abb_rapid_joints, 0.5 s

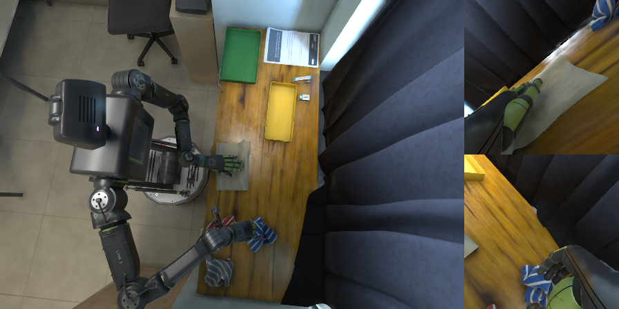R joints 92 67 -96 109 -110 54 -146, 510 -286 901, -1 0 -100, 97 25 -1, 46, tips 15 16 124, 21 77 125, 4 77 125, -13 78 122, -28 79 109. L joints 20 12 -72 105 -38 -81 75, 414 -26 714, 43 1 -90, -90 0 -43, 30, tips 56 -104 74, 27 -144 97, 4 -154 101, -18 -145 97, -40 -123 85. Torso joints 354. Base. Camera 467 -190 1922, -2 20 -98, 100 8 0
T_ROB_R: MoveAbsJ [92.4,67.2,-95.8,108.9,-110.0,54.4,-145.8], vmax, fine, tool0;
T_ROB_R: g_MoveTo 45.6;
T_ROB_R: Set_thumb [14.9,16.5,124.5];
T_ROB_R: Set_index [21.2,77.2,125.2];
T_ROB_R: Set_middle [3.7,76.9,125.1];
T_ROB_R: Set_ring [-12.7,77.8,121.6];
T_ROB_R: Set_little [-28.0,79.3,109.3];
T_ROB_L: MoveAbsJ [19.6,12.2,-72.3,104.9,-37.9,-81.5,74.9], vmax, fine, tool0;
T_ROB_L: g_MoveTo 30.0;
T_ROB_L: Set_thumb [55.8,-103.9,74.4];
T_ROB_L: Set_index [27.0,-143.5,97.2];
T_ROB_L: Set_middle [4.5,-154.3,101.0];
T_ROB_L: Set_ring [-17.7,-145.2,97.0];
T_ROB_L: Set_little [-39.9,-123.0,85.3];
Set_torso [354.5];
Set_base [0.0,0.0,0.0];

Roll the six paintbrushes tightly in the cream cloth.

T_ROB_R: g_MoveTo 45.9;
T_ROB_R: Set_thumb [15.0,16.5,124.5];
T_ROB_R: Set_index [21.1,76.9,125.2];
T_ROB_R: Set_middle [3.7,77.0,125.1];
T_ROB_R: Set_ring [-12.7,77.4,121.7];
T_ROB_R: Set_little [-28.0,79.4,109.3];
T_ROB_L: MoveAbsJ [19.5,12.2,-72.1,104.6,-37.7,-81.2,74.9], vmax, fine, tool0;
T_ROB_L: g_MoveTo 28.3;
T_ROB_L: Set_thumb [55.8,-104.3,74.5];
T_ROB_L: Set_index [27.0,-142.9,97.5];
T_ROB_L: Set_middle [4.4,-150.7,103.9];
T_ROB_L: Set_ring [-17.6,-145.2,97.1];
T_ROB_L: Set_little [-39.7,-122.1,86.0];
Set_base [0.2,0.0,0.0];
